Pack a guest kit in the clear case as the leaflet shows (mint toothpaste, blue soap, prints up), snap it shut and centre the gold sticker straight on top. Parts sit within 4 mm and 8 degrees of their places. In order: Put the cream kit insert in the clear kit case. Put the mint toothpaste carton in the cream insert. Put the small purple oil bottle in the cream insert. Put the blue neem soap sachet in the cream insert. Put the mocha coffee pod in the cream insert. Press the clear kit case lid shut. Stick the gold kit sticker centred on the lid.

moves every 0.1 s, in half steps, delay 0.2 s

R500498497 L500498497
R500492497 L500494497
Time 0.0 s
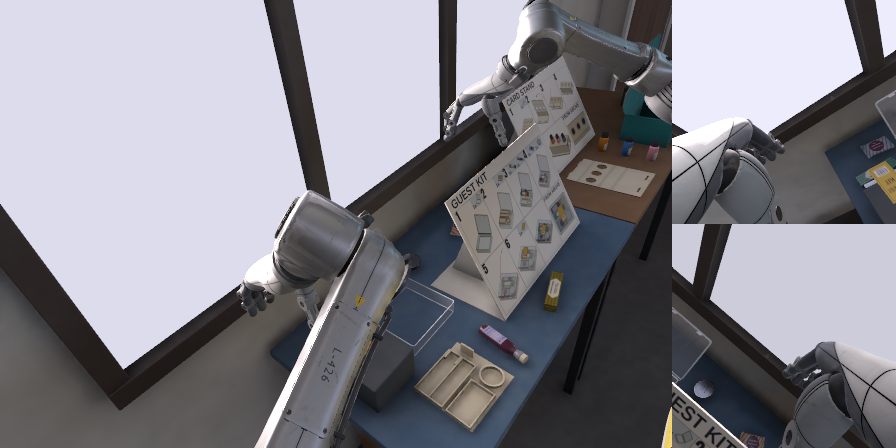C536 R559612470500600500421500561104t509490633i525612635m507613635r489613631e658597458 L464619361500600500579500439104t509510633i525388635m506387635r489387631e467603265

R502480499e496484501 L500482497e500484503
R502466499e496468501 L502464496e500468503
R502452496e494462502 L502450496e500460503
R502450496e491462502 L503450497e499460506
R500460497e494466502 L502462499e498466504
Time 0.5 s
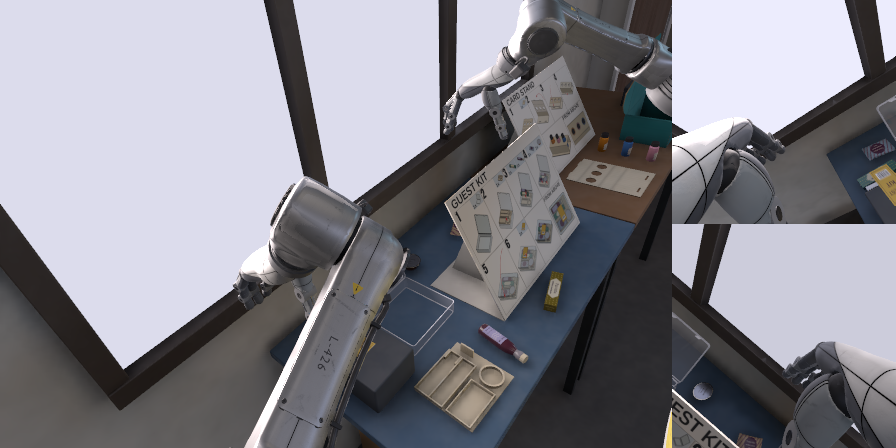C536 R559607470500600500421500561104t509490633i525612635m507613635r489613631e658593458 L464613361500600500579500439104t509510633i525388635m506387635r489387631e467599265

R500460497e494464502 L499462498e500464503
R500460497e494464502 L500462497e500464503
R503458497e496464501 L502460496e498464501
R502460496e496464501 L502462496e500464503
R500466497e496468501 L500466497e498468501
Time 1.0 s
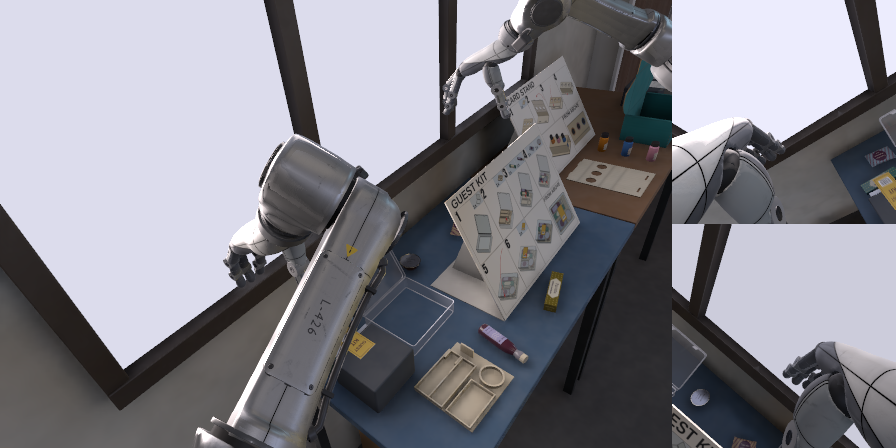C536 R559595470500600500421500561104t509490633i525612635m507613635r489613631e657583458 L464602361500600500579500439104t509510633i525388635m506387635r489387631e467588265

R500480497e500474503 L500480497e498478501
hold
hold
hold
hold
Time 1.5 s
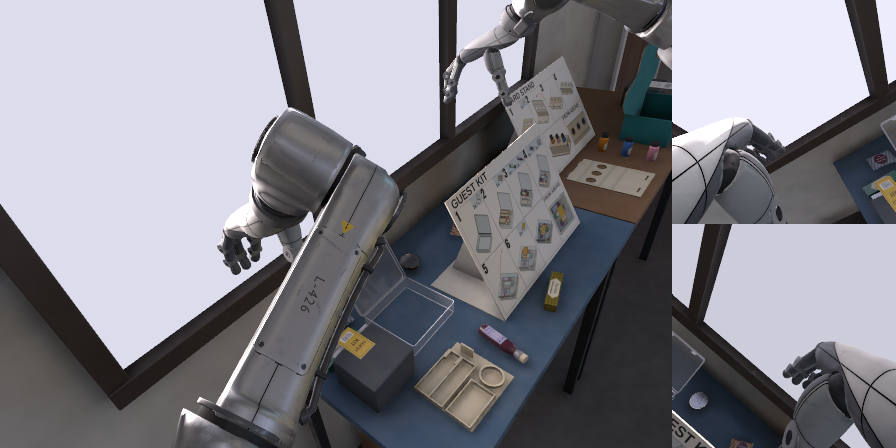C536 R559590470500600500421500561104t509490633i525612635m507613635r489613631e658574458 L464596361500600500579500439104t509510633i525388635m506387635r489387631e467580264

hold
Lm500501500
Li497500500m499516499r500509501
Li494500500m498543486r499540495
Li493500500m500557462r500565467
Li495500500m502543450r500553446
Lm502519464r502524454
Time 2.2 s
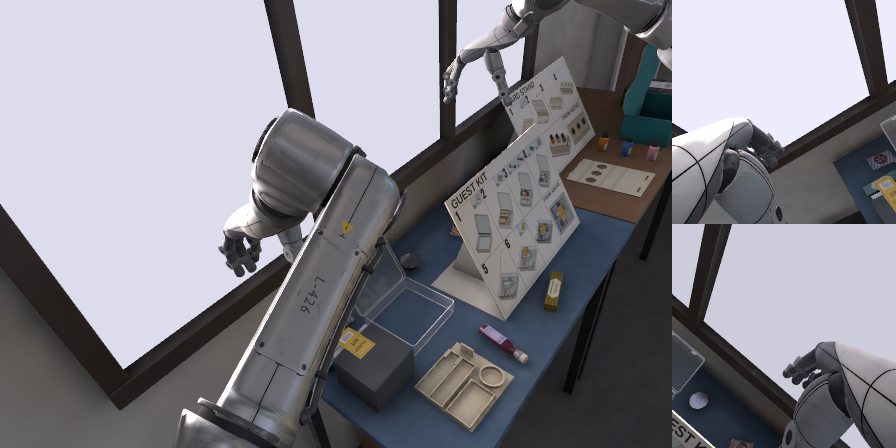C536 R559590470500600500421500561104t509490633i525612635m507613635r489613631e658575458 L464596361500600500579500439095t509510633i522388635m505410632r488404632e467580265

Lr501504477
Lm500501495r501501493
Lm500500498r500499495
hold
hold
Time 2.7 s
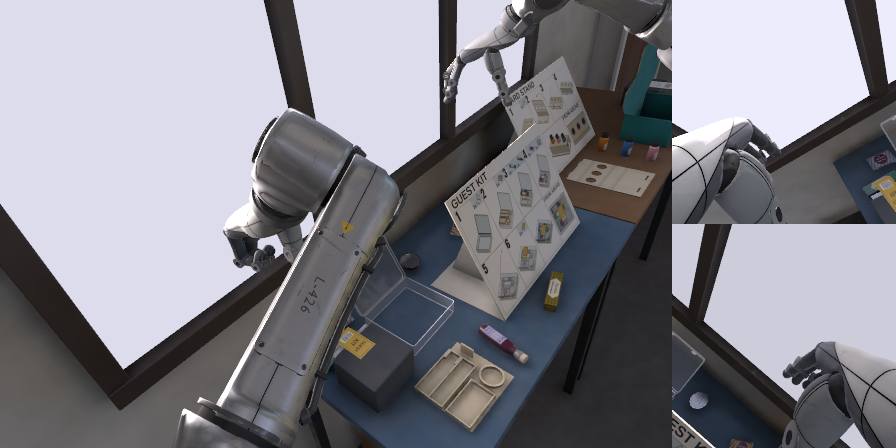C536 R559590470500600500421500561104t509490633i525612635m507613635r489613631e658575458 L464596361500600500579500439073t509510633i517388634m507453581r489458575e467580265

L513514500t500497501i499504501
L528532503500502500500t501494501i500508501
L544550506500504500500t502491501i500511501
L556562508500504500500t502490500i500510500
L562570509500504500500t502491500i500510499
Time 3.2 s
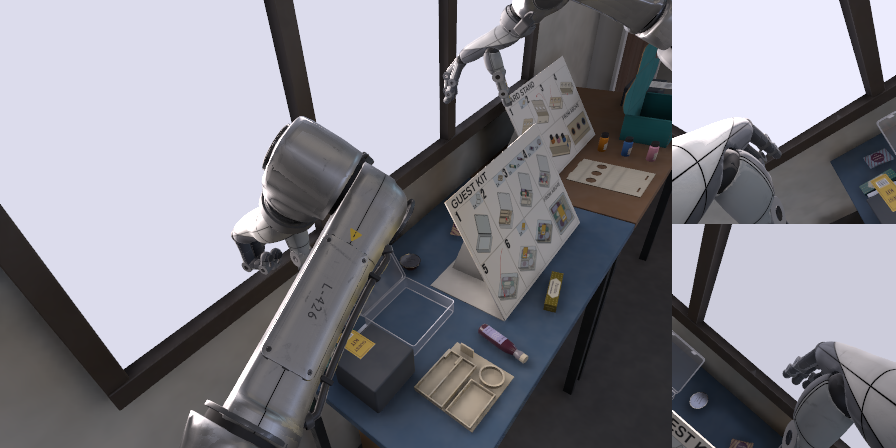C536 R559590470500600500421500561104t509490633i525612635m507613635r489613631e658575458 L467600362500600500579500439068t509507634i516393635m507453580r489456571e466582265

L565576509500506500500t502491498i500510495
L567580509502506499500t502491495i500510492
L567578509502506499500t502491492i500509490
L567576509499506498500t502491490i500509493
L567578509499506498500t502491493i500509497e505552540
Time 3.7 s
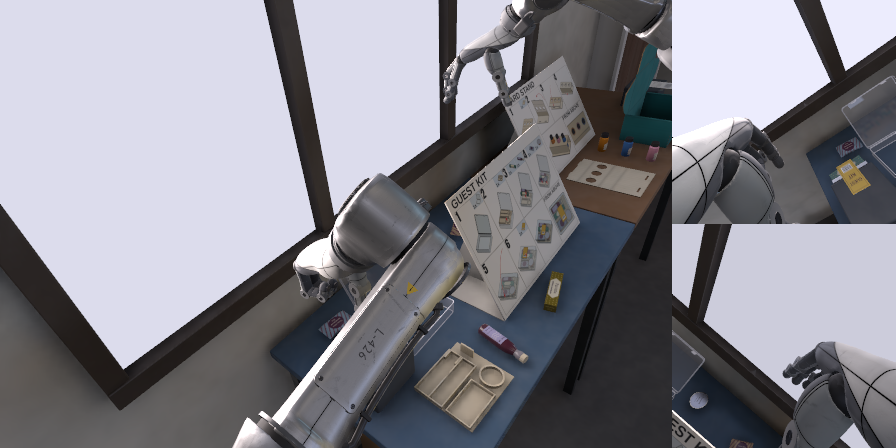C536 R559590470500600500421500561104t509490633i525612635m507613635r489613631e658575458 L484620365499600500576500435042t512490632i516412630m507453580r489456571e466594270

L567580509500506500500t502490496i501510499e508556540
L566580510500506500500i501507500e516586544
L566578510502506499500t501495500i501505500e533628546
L565578509502506499500t501496500i501504500e540624539
L566580508500506500500t501495500i500503500
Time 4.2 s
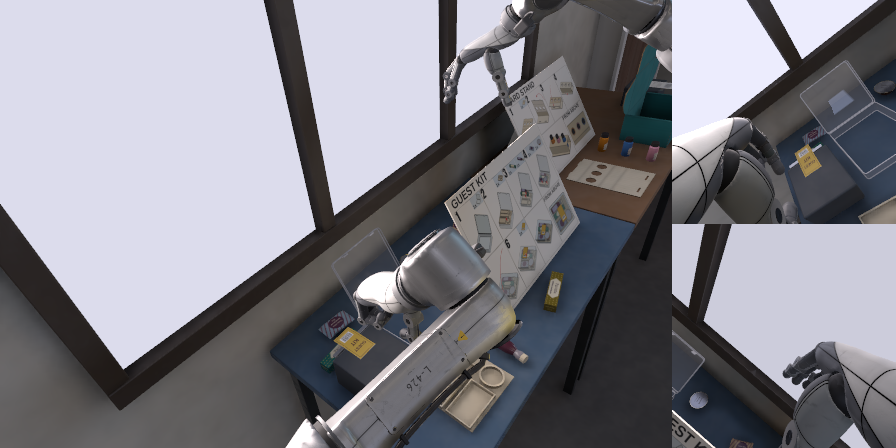C536 R559590470500600500421500561104t509490633i525612635m507613635r489613631e658575458 L502642368499600500572500431020t515476622i517427624m507453580r489456571e468612281

L565580509500506500500
L565582509500504500500t500499500
L560582507t500497499i501505498m500500499r500500499
L558578507t500499500i500501500m500499500r500501500
L552570506i500501500e532546517
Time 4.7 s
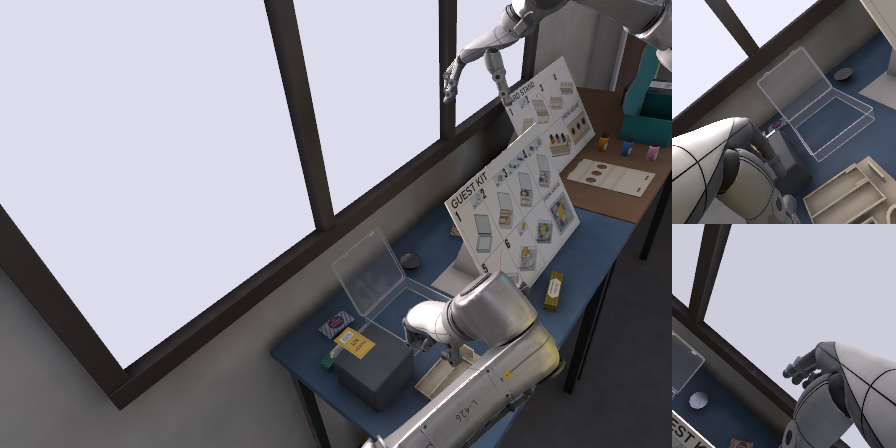C536 R559590470500600500421500561104t509490633i525612635m507613635r489613631e658575458 L520665371500600500569500427012t516470622i518430624m507453580r489456571e478637291

L541556502t500496500i500504499m500500499r500500499e526532512
L530542501t500499500i500499500m500500501r500499500e518524506
L516522500m500500501
Lr500500501
hold
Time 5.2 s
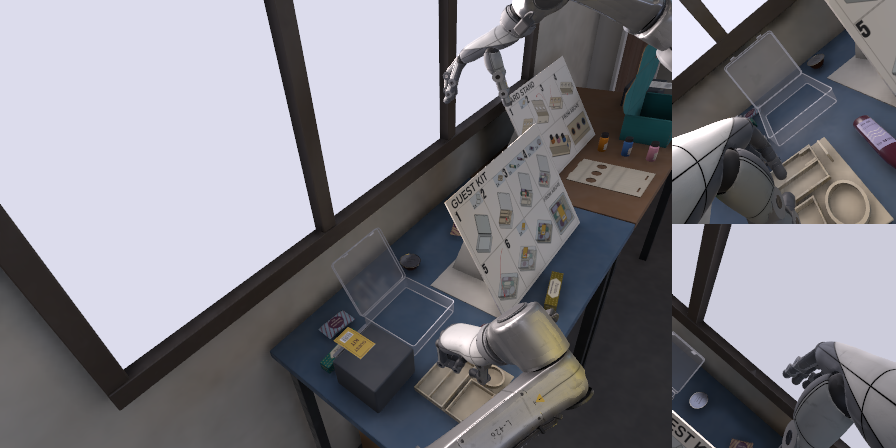C536 R559590470500600500421500561104t509490633i525612635m507613635r489613631e658575458 L533682373500600500569500427007t517467622i518434623m507453579r489457571e487649296

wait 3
L500498497
L499498496
hold
L500498497
hold
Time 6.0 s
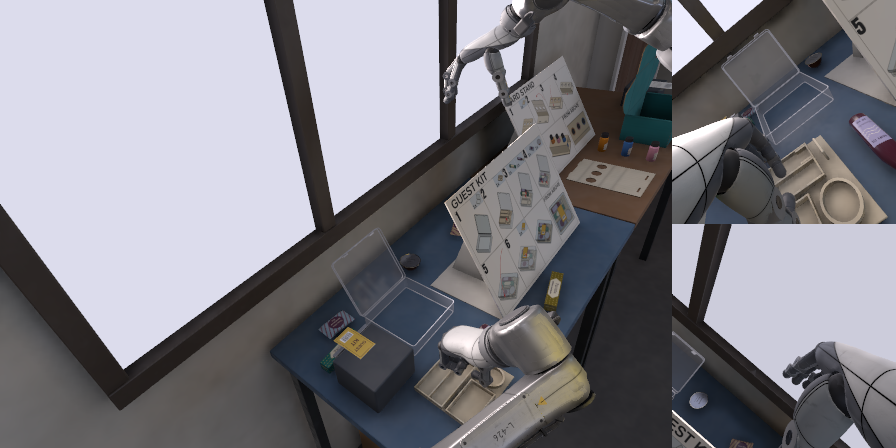C536 R559590470500600500421500561104t509490633i525612635m507613635r489613631e658575458 L533683373500600500569500427010t517468622i518431623m507453580r489456572e487650295

L502502499
L502516499
L500532497
L502534496
L502528496
L502522499
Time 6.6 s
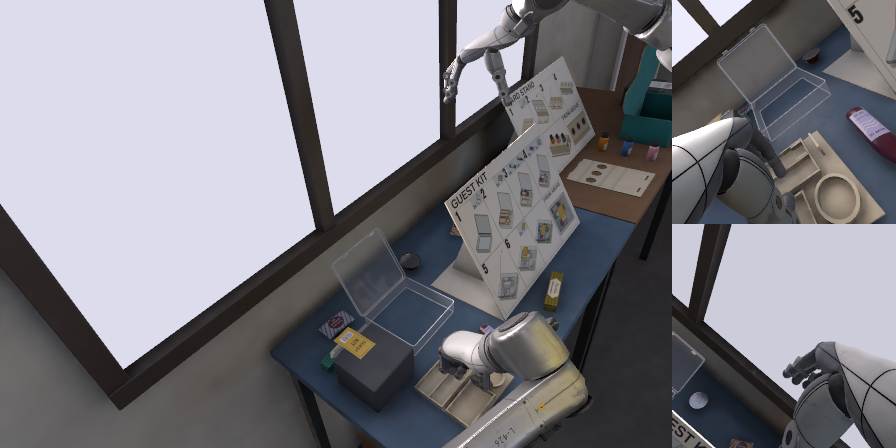C536 R559590470500600500421500561104t509490633i525612635m507613635r489613631e658575458 L533688373500600500569500427010t517468622i518431623m507453580r489456572e488651294

L500520497
L500512497
L500504497
hold
Lt500499501i500501501
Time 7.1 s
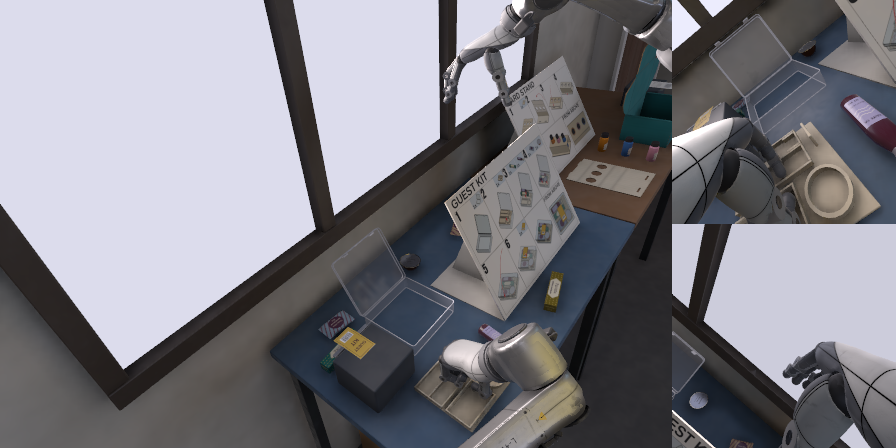C536 R559589470500600500421500561104t509490633i525612635m507613635r489613631e658575458 L533693373500600500569500427010t517468622i518431623m507453580r489456572e489654292

Lt501496501i500504501
L499500498
Lt501495500i500504501
Lt501495500i500504501
Lt500499499i500501500
Lt500495498i500503498m500500499r500500499
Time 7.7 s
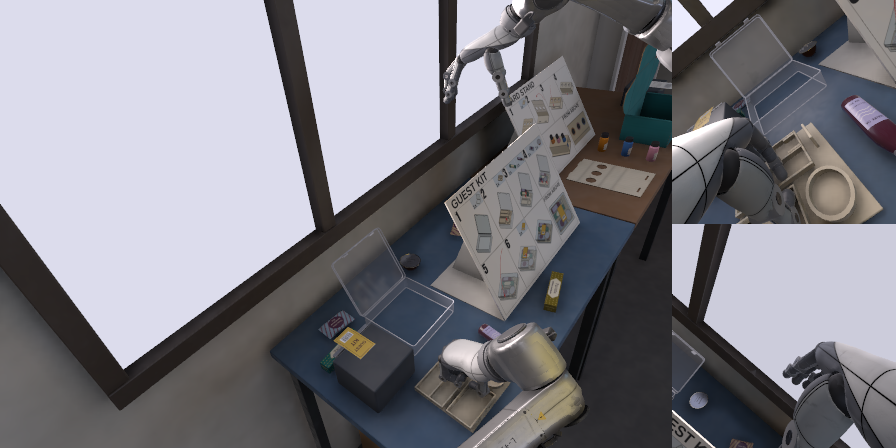C536 R559590470500600500421500561104t509490633i525612635m507613635r489613631e658575458 L533693373500600500569500427003t517463623i519436624m507453580r489456572e489654292

Lt501491496i501507496m500500496r500500497
Lt501489496i502509496r500500497
Lt501490497m500500497r500500497
Lt501490497m500500497r500500497
L500500500t501490497m500500497r500500497
Lt501490496m500500497r500500497
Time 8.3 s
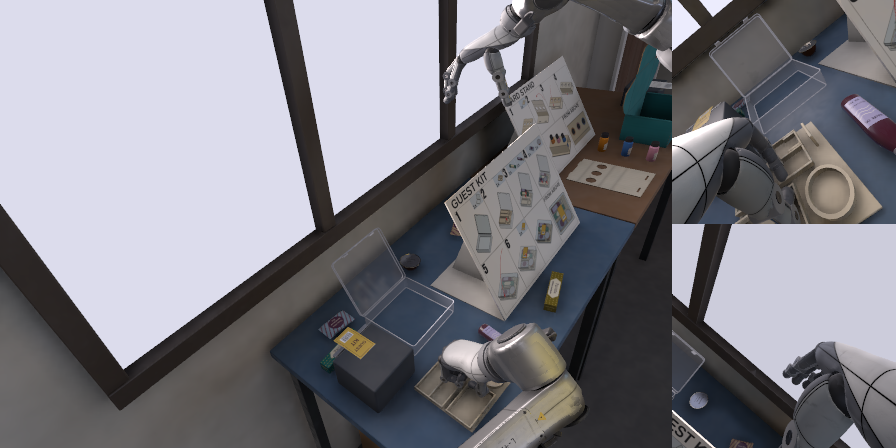C536 R559590470500600500421500561104t509490633i525612635m507613635r489613631e658575458 L533693373500600500569500427000t518462622i519437623m507453576r489456568e489654292

Lt501490496m500500497r500499497
Lt501490496m500500497r500499497
Lt501490497m500500497r500499497
hold
L500498497t501490497m500499498r500499498
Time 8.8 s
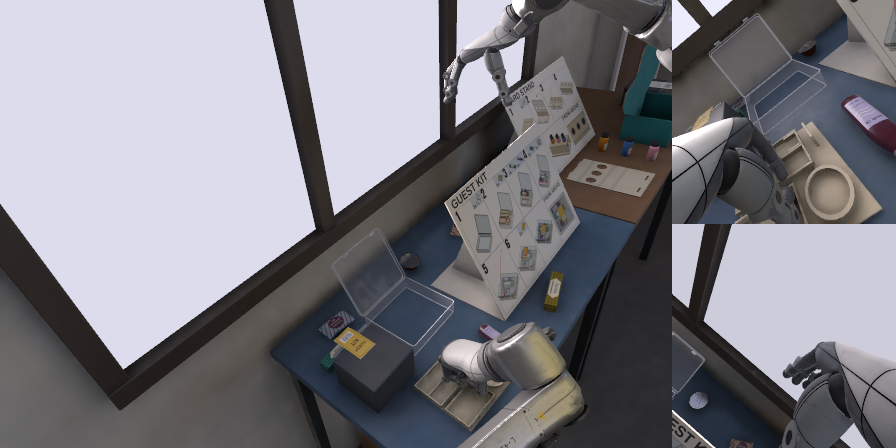C536 R559590470500600500421500561104t509490633i525612635m507613635r489613631e658575458 L533693374500600500569500427000t518461622i519437623m507453571r489456563e489654292

L500492497e494492505
L500484497e494490508
L506466498e496488514
L512446498e498486525
L512424508499498498500e499480545
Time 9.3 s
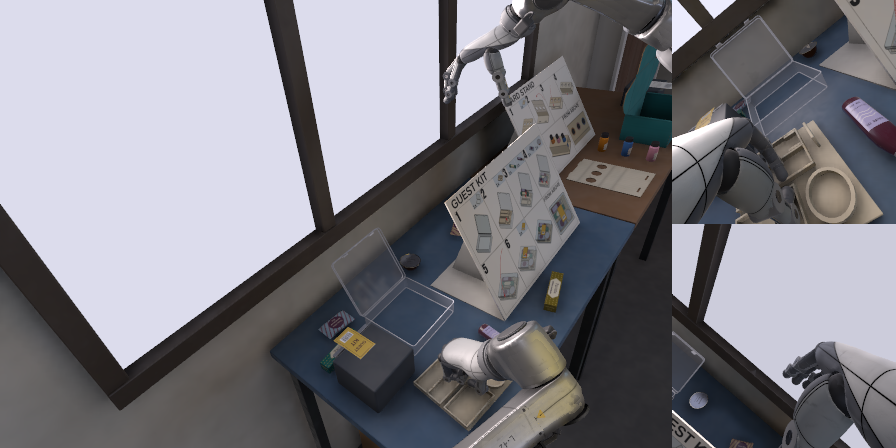C536 R559590470500600500421500561104t509490633i525612635m507613635r489613631e658575458 L533691373500600500569500427000t518461622i519437623m507452568r489454560e488653293

L509410521495496497500t501490496i501510496m500500499r500499500e500472562
L494418546493496495500e488444570
L475436570493496495500e469406570
R500498497 L458464584496496495500e461386556
L449488589497498497500e472406541
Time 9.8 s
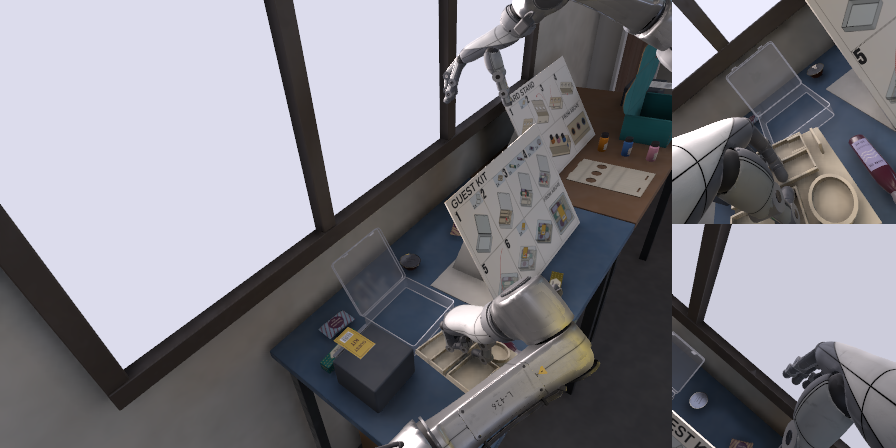C536 R559589470500600500421500561104t509490633i525612635m507613635r489613631e658575458 L535672379503600497570496429000t518461623i519437623m507452568r489454560e487645306

L445508587500498497500e491448530
L445520584e506480526
L447528580
L452532574e521518522
L463530556e521522519
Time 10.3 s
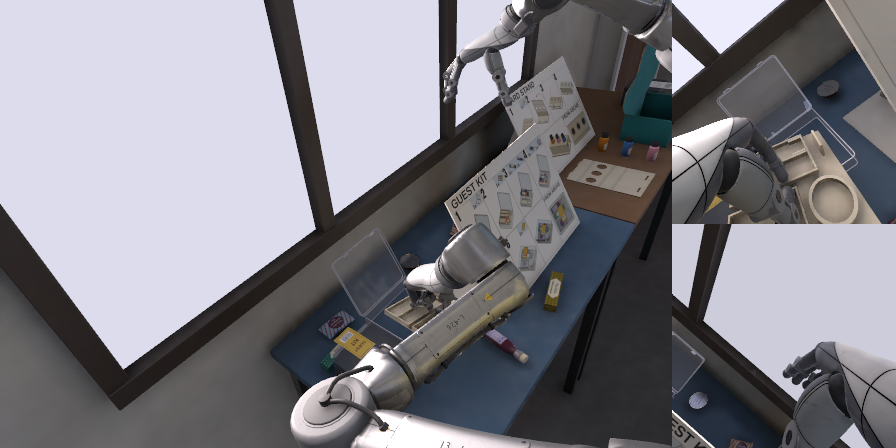C536 R559589470500600500421500561104t509490633i525612635m507613635r489613631e658575458 L522670403506600494572491431000t518461622i519437623m507452567r489453560e482625318

L475524539
L484512518
hold
L500500497
hold
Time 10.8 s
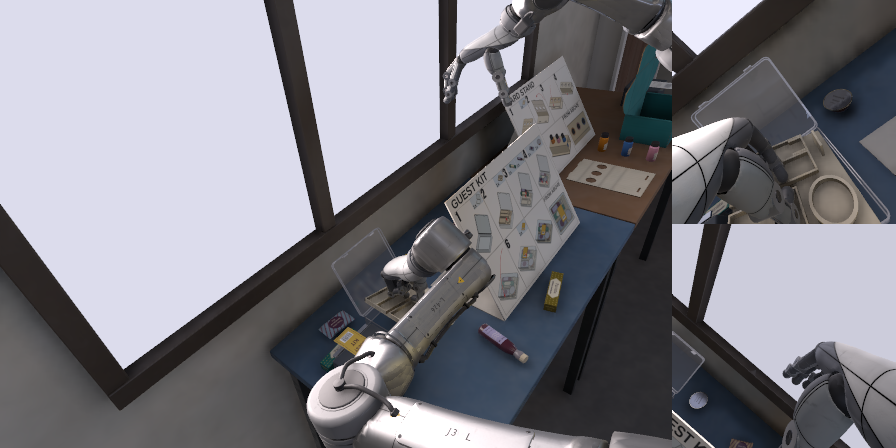C536 R559590470500600500421500561104t509490633i525612635m507613635r489613631e658575458 L513677417506600494572492431000t518461622i519437623m507452567r489453560e486627323

hold
hold
L502496496500496500500
L502494496499492498500t501489496
L503496497497490497500
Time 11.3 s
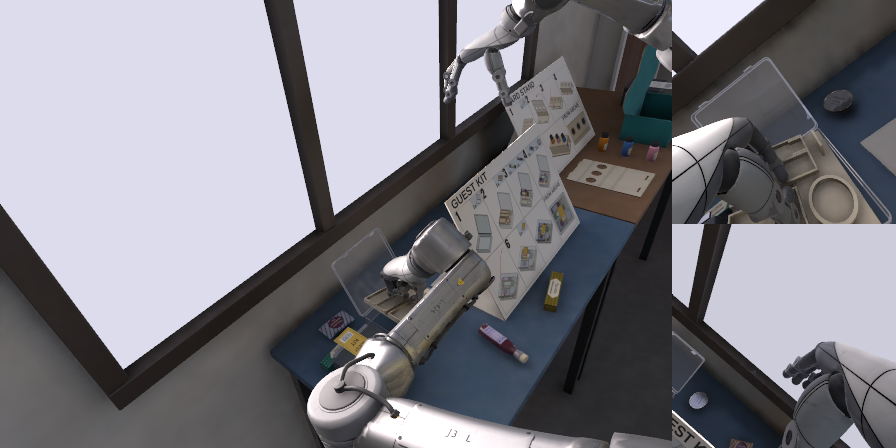C536 R559590470500600500421500561104t509490633i525612635m507613635r489613631e658575458 L513677417506600495572492431000t518461622i519437623m507452567r489453560e486628322

L503500497497492500500
L503504497
L500508497
L500508500
L500504503t501490495
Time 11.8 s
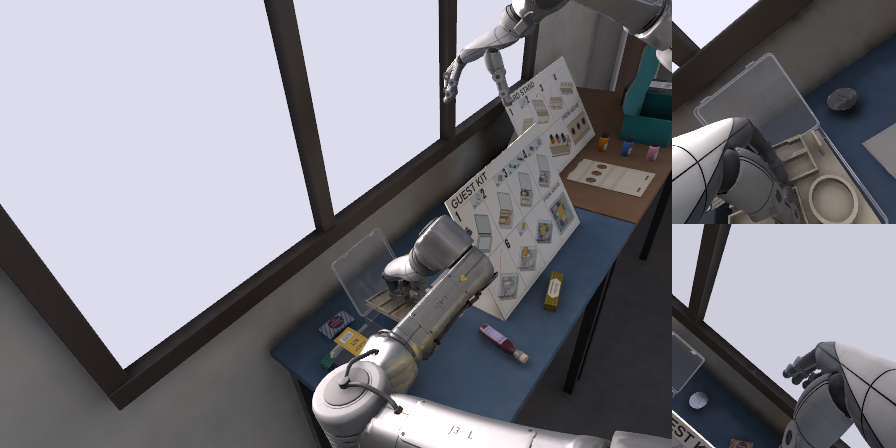C536 R559590470500600500421500561104t509490633i525612635m507613635r489613631e658575458 L513678417507600494576491436000t518461623i519437624m507452567r489453560e488628324

L499502506t501490495
L501502504t501490496
L501504502t501489496
L500506500t501489496
L500508497t501489496
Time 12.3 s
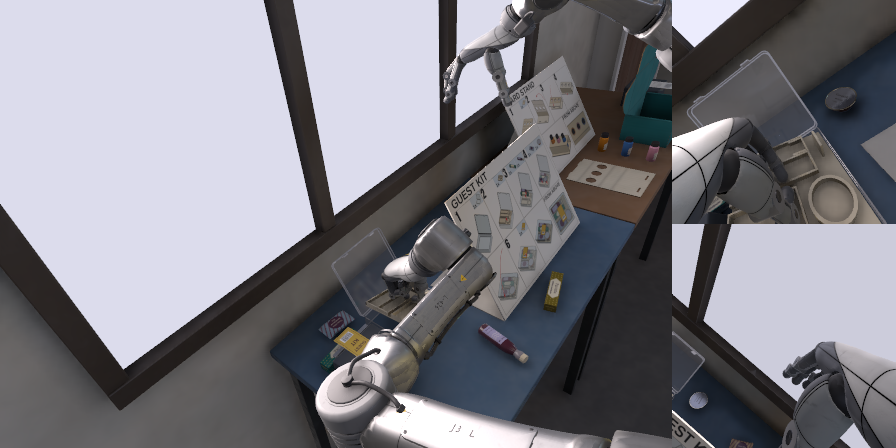C536 R559590470500600500421500561104t509490633i525612635m507613635r489613631e658575458 L513680419507600493576491436000t518461622i519437624m507452567r489453560e489629325

L501510494t501489496
L499512496t501490496
L498512494t501490496
L499512493t501490496
L501512494t501490496
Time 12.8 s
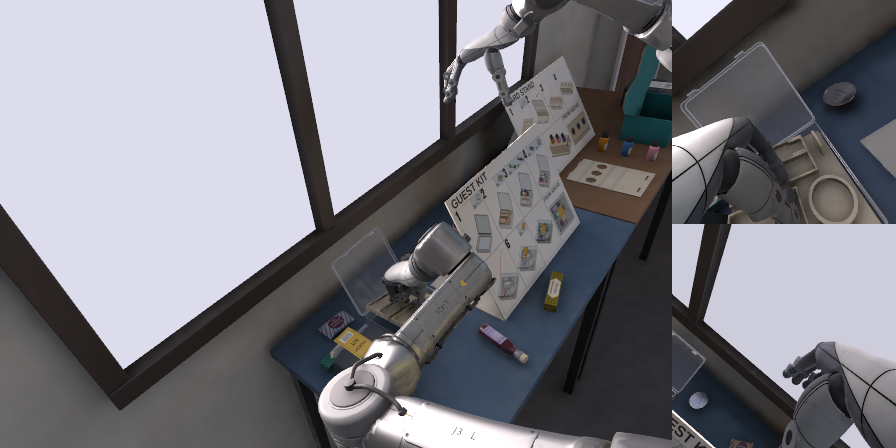C536 R559590470500600500421500561104t509490633i525612635m507613635r489613631e658575458 L513683419507600493576491436000t518461623i519437624m507452567r489453560e489631325

L501514494t501490496
L501514494t501490496
L498514494t501490496
L498512494t501490496
L499512493t501490496
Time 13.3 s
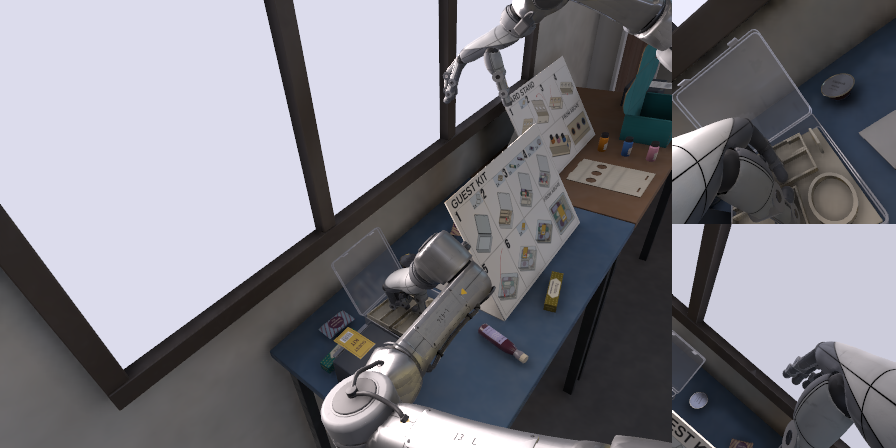C536 R559590470500600500421500561104t509490633i525612635m507613635r489613631e658575458 L513687418507600494576491436000t518461623i519437624m507452567r489453560e490633323

L501514494t501490495
L501510494t501490495
L502506496t500492497i501507497
Lt500497499i500502499
L502500496t500499500i500499500
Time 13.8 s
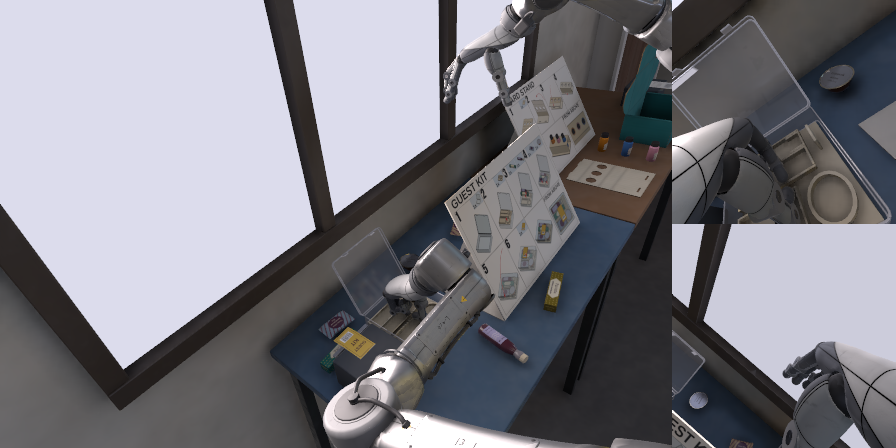C536 R559590470500600500421500561104t509490633i525612635m507613635r489613631e658575458 L513691417507600494576491436000t518461623i519438623m507452567r489453560e490635322

L503500495t500501500e498496501
L502498496i500498501e498494504
Lt500502500
Lt499503500i499496501
Lt499506500i499494500m500501504r500501503
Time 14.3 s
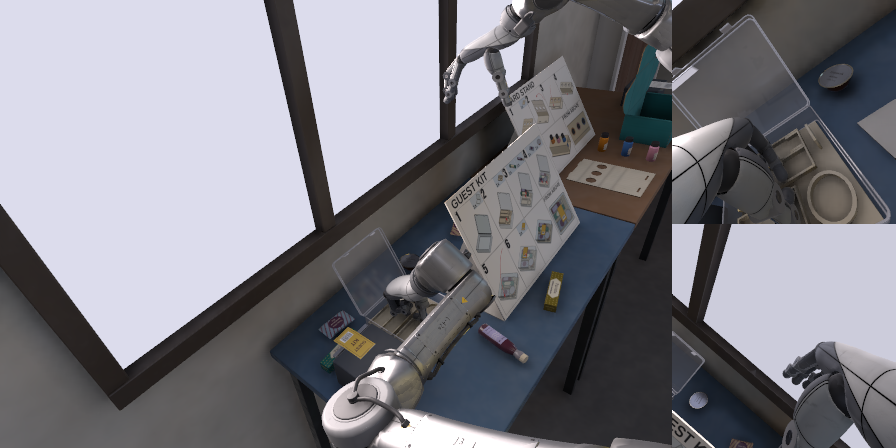C536 R559590470500600500421500561104t509490633i525612635m507613635r489613631e658575458 L513691416507600494576491436002t518462623i519436623m507452567r489453560e490635322

Li499496500m500501506r500501506
Lm500500506r500501506
L502496499m500500507r500501506
L502482499m500500506r500502505
L500466497m500500502
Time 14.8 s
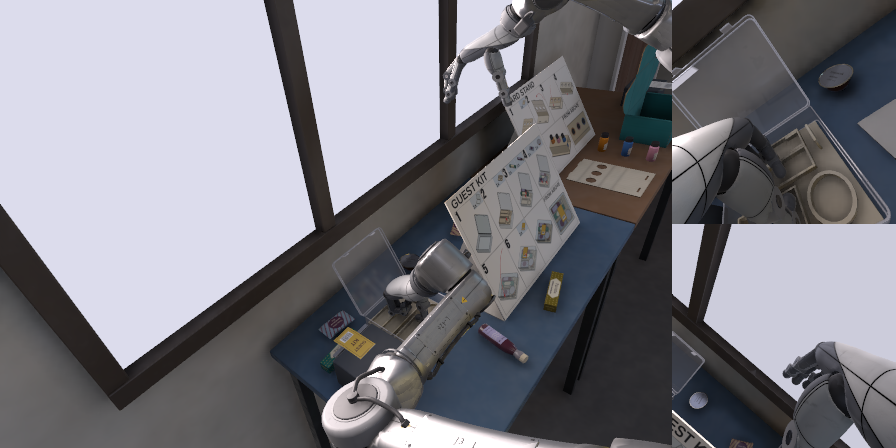C536 R559589470500600500421500561104t509490633i525612635m507613635r489613631e658575458 L513691416507600493576491436010t517468623i518431624m507453574r489455567e490635322

L500446497m500500502r500501502
L500434497
L500436497e490466510
L500448497499500498500m500500501e492468509
L500470497
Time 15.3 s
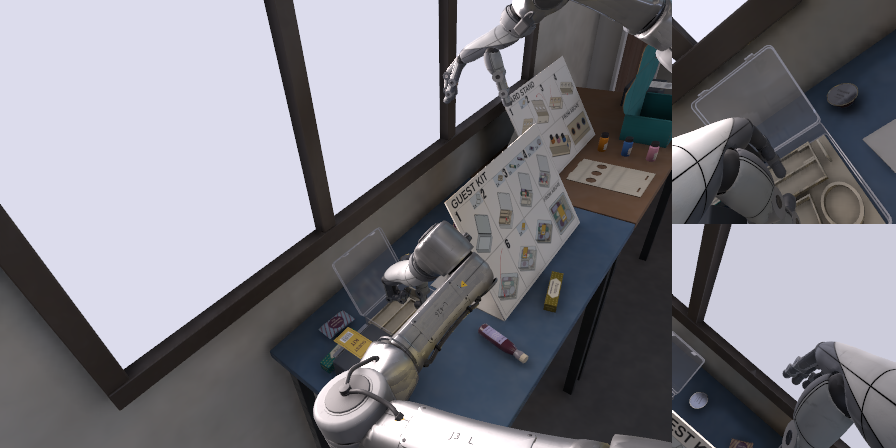C536 R559590470500600500421500561104t509490633i525612635m507613635r489613631e658575458 L513678416507600494576491436010t517468623i518431624m507453579r489457571e488630323

L500490497
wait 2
Li500498501
Lt498507506i498489508
Lt496522512i498474512
Lt493535510i499469509
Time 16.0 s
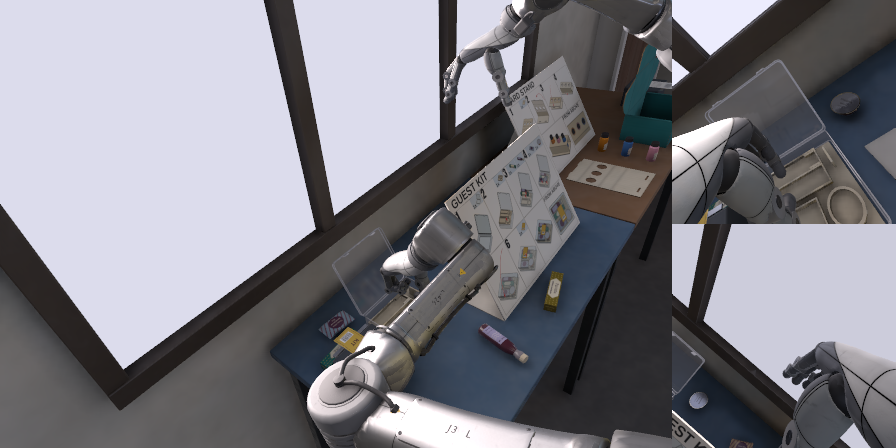C536 R559590470500600500421500561104t509490633i525612635m507613635r489613631e658575458 L513673416507600493576490436010t517468623i518430624m507453580r489457571e487626324

Lt495531503i501475502
Lt497518498i501485498
Lt499509498
hold
hold
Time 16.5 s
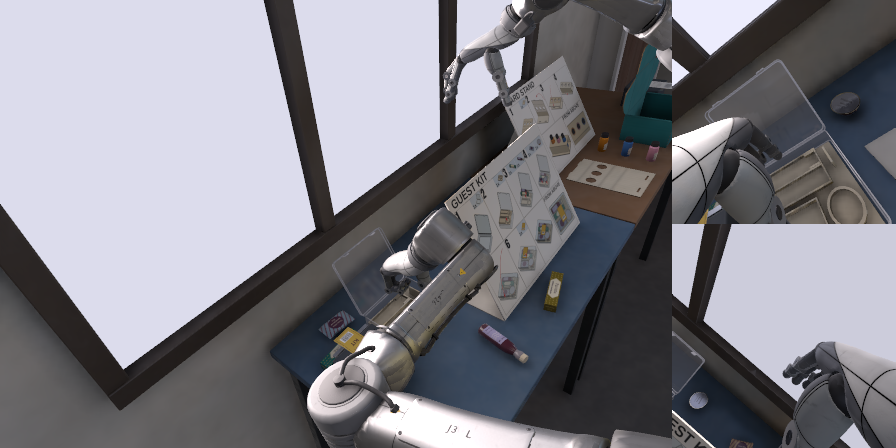C536 R559590470500600500421500561104t509490633i525612635m507613635r489613631e658575458 L513673416507600493576490436068t509506634i516391635m507453580r489457571e487626324

L484488487505504496500t501494501i500503501
L467480476509510492500t502490501i500507501
L451474463514514489500t502489501i500510501
L438470453517518486500t502490500i500510500
L427470449517520483500t502490500i500509500e452490389
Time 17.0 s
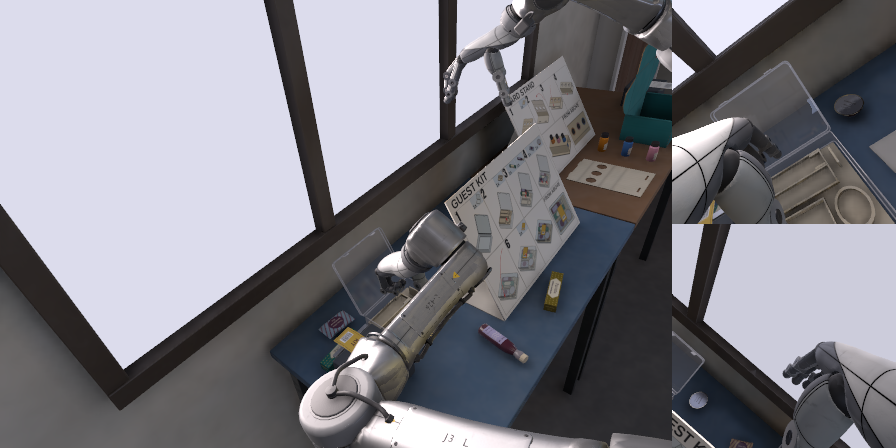C536 R559590470500600500421500561104t509490633i525612635m507613635r489613631e658575458 L510671414510599496573490433065t510504634i517393636m507453580r489457571e483626318

L421474446517522480500t502491500i500509500e459486388
L417480444518524478500t502490500i500510500e468486386
L416488442518524478500t502490500i500510500e477484394
L414496444515522477500t500501500i500501500
L414506446515522477500t500497499i500504499m500500499r500500499
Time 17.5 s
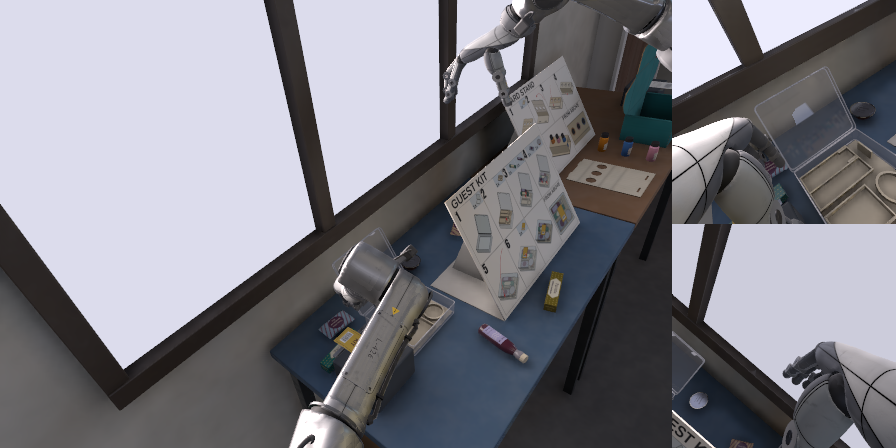C536 R559589470500600500421500561104t509490633i525612635m507613635r489613631e658575458 L491665402526596508557491418041t512488634i517409636m507453580r489457571e472623289

L414518449514522476500t500502500i500502500m499500500r500499500
L418532454512522477500t500498500i499505500r500500501
L436546473510514484500t501497500i500503500m500500501r500500501
L457556492505506491500
L484552508t500497500i500501500
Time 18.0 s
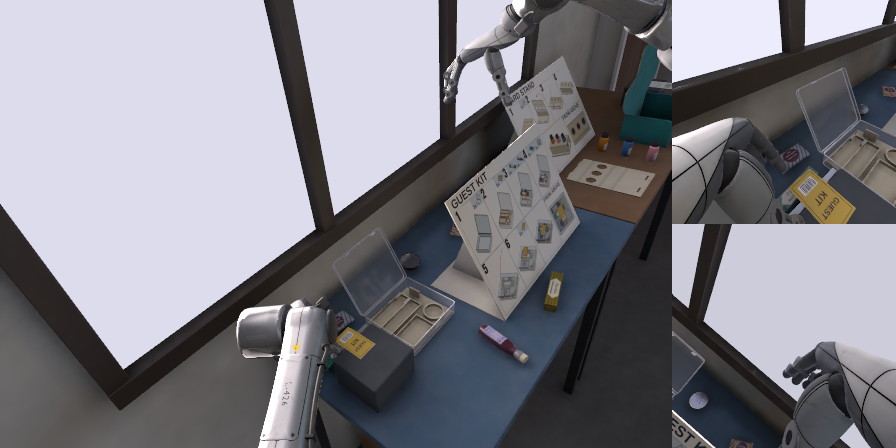C536 R559589470500600500421500561104t509490633i525612635m507613635r489613631e658575458 L468668388548587511536492407034t513485634i516416636m506453580r489456571e469620271

L501536517t500497500i500506500m500500499r500500499
L507518512t500501500i500501500m500499500
L503504503t500499500i500499500m500500501
Lm500500501
L500498497t500499500r500500501
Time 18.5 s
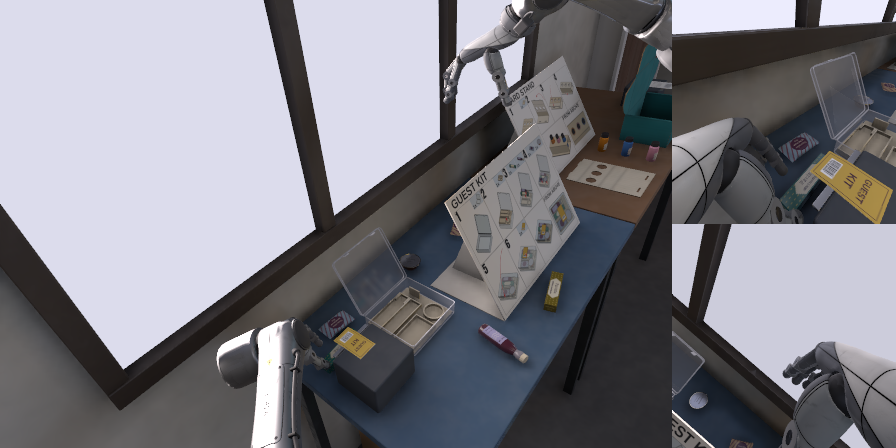C536 R559590470500600500421500561104t509490633i525612635m507613635r489613631e658575458 L463680390552584512533493406027t514480634i516421635m507453580r489457571e471626276

L502500499
L505510503
L511520507
L512524508
L512524508
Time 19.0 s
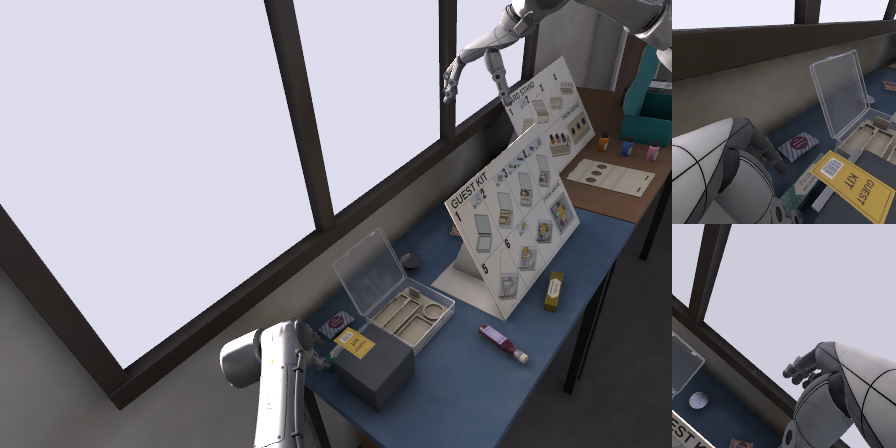C536 R559589470500600500421500561104t509490633i525612635m507613635r489613631e658575458 L464681391552585512533493406028t514480634i516419635m507453581r489457572e472627276

L512524508
L510522510
L505518512
L497512513501498502500
L490504510501498504500
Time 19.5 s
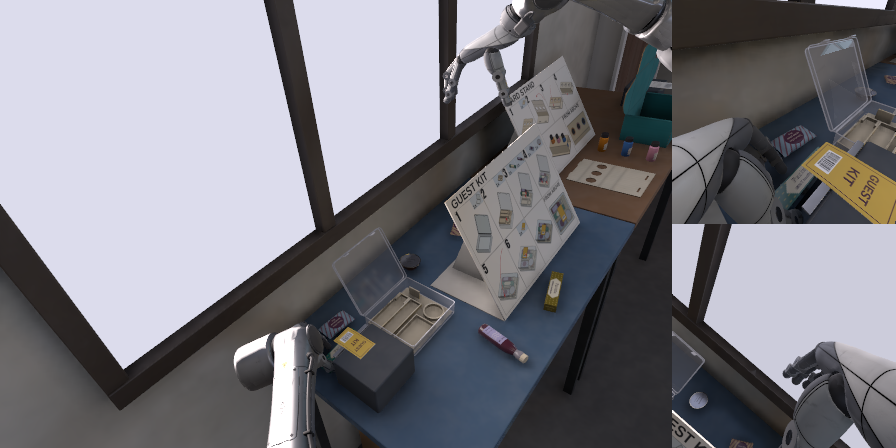C536 R559589470500600500421500561104t509490633i525612635m507613635r489613631e658575458 L467688394552584512533493406028t514480634i516419635m507453581r489457572e473631280

L489498512502496506500
L486496514500496510500
L486496514499496514500
L490496513498496517500
L493496514497496518500
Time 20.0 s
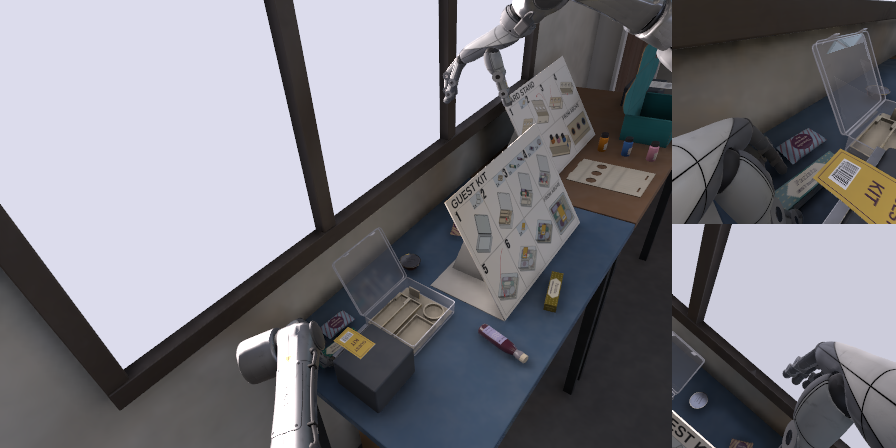C536 R559589470500600500421500561104t509490633i525612635m507613635r489613631e658575458 L463689398547587513536495407028t514480634i516419635m507453581r489457572e474632283

L495496512497496518500e498490517
L498498510497496515500
L498498504498498510500
hold
hold
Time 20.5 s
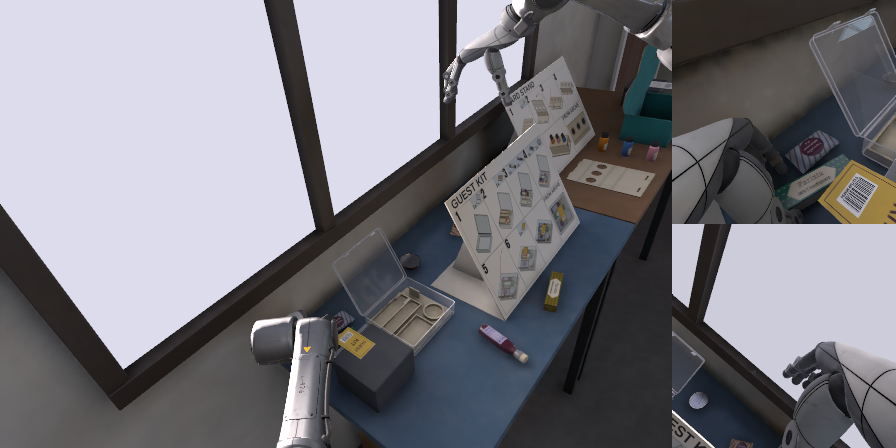C536 R559590470500600500421500561104t509490633i525612635m507613635r489613631e658575458 L461690402533594512539498408028t514480634i516419635m507453581r489457572e474629286

hold
hold
L506498495501494502500t500499500i500502500
L511496494501490504500t501495500i500505500
L512496493499488506500i500505500
L511496494498488504500t501496500i500505500
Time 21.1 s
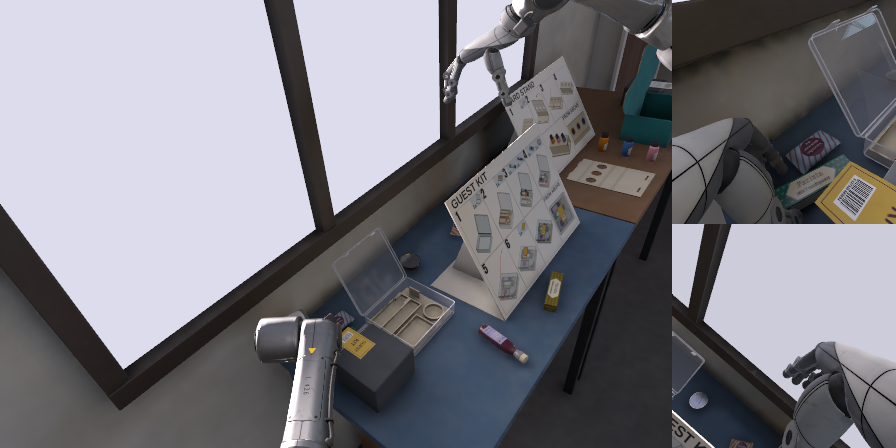C536 R559590470500600500421500561104t509490633i525612635m507613635r489613631e658575458 L461689402531594513542499409027t514479634i516420636m507453581r489457572e474630286

L512496495498488504500t501497500i500504500
L512496495501488504500t501497500
Li500504499m500500499r500500499
L503498497500498500500t501492499i501509498m500500497r500500497
Lt500499500i499500500m499500500r500500499
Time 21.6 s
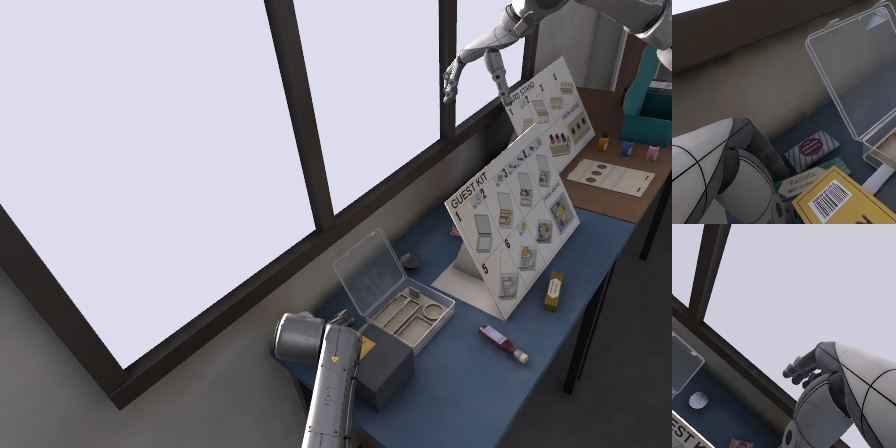C536 R559590470500600500421500561104t509490633i525612635m507613635r489613631e658575458 L464689401525596515552500414017t515473634i517426636m507453581r489457572e475634283

Lt500498501i499501501m500500501r500500501
L500498497t500498500i500502500m500500501r500500501
Lt501489497i502511497m500500497r500500498
Lt502482495i503517495r500500497
Lt501483495i502516495m500500496r500500497
Lt501484495m500500497r500500497
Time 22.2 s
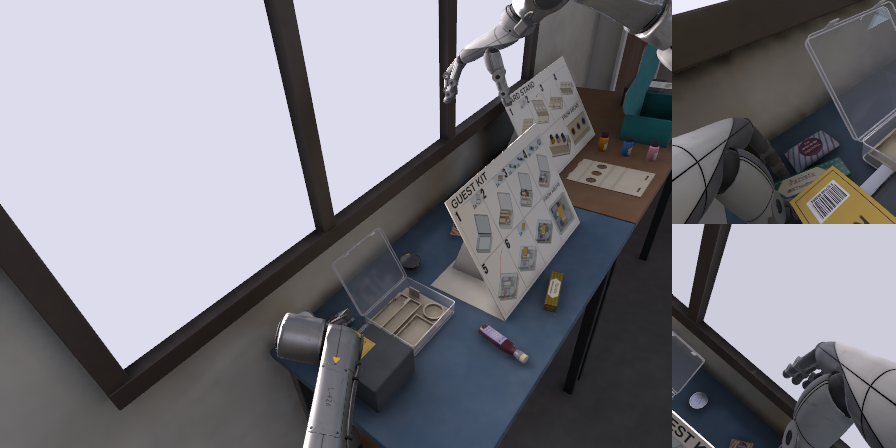C536 R559590470500600500421500561104t509490633i525612635m507613635r489613631e658575458 L464689401525596515552500415010t515468634i517431635m507453579r489457570e475634283

Lt501484495m500500497r500500497
Lt501485495m500500497r500500497
Lt501485496m500500497r500499497
Lt501485496m500500497r500499497
Lt501485496m500500497r500499497
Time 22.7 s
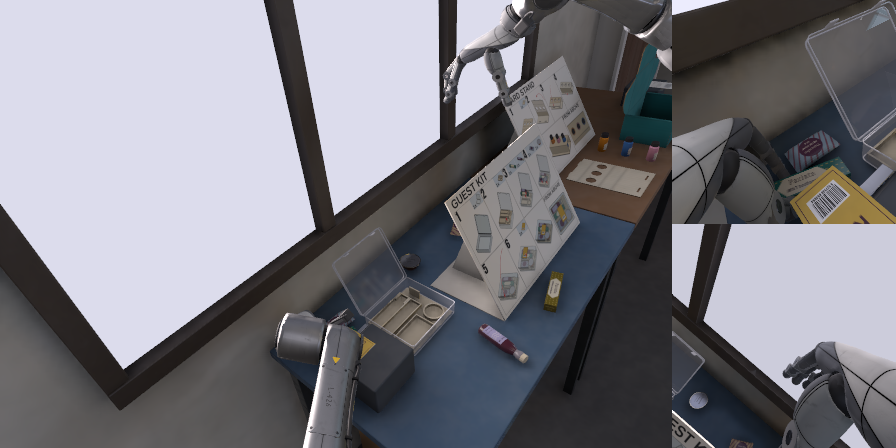C536 R559590470500600500421500561104t509490633i525612635m507613635r489613631e658575458 L464689401525596515552500415009t516467634i517432635m507453573r489456565e475634283

Lt501484495m500500497r500499498
Lt501484495m500499498
L500490497t501484495r500498499
L497476497t501485495m500499499
L496462498t501485495
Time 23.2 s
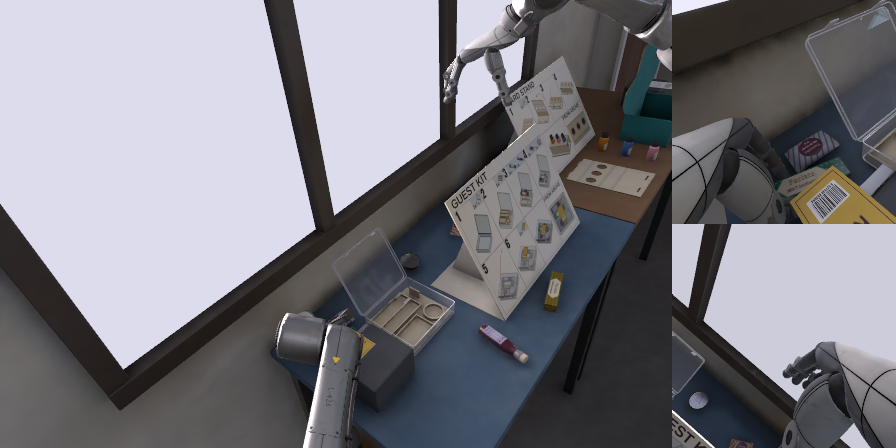C536 R559590470500600500421500561104t509490633i525612635m507613635r489613631e658575458 L464689401525596515552500415009t516467634i517432635m507453569r489455561e475634283

L495450497t501485496
L497440497501498502500t501485496e484464500
L504434502t501485496
L525436511505492503500t501484495
L553446523512484505500t501484495
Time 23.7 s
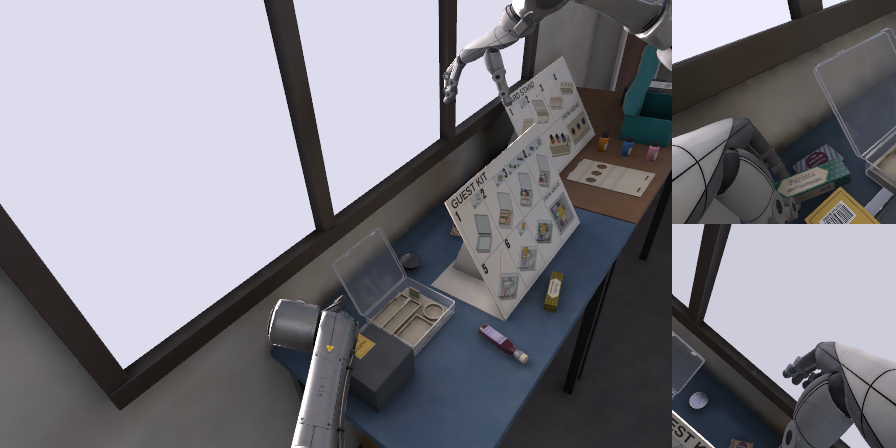C536 R559590470500600500421500561104t509490633i525612635m507613635r489613631e658575458 L463678401525596516553500415010t516468634i517432635m507452568r489453560e473628282

L575464531516480510500t501484495
L589486535515480511500t501485496
L596506532515480511500t501485496
L597520526516478513500t501485496
L591530518515482511500t501484495
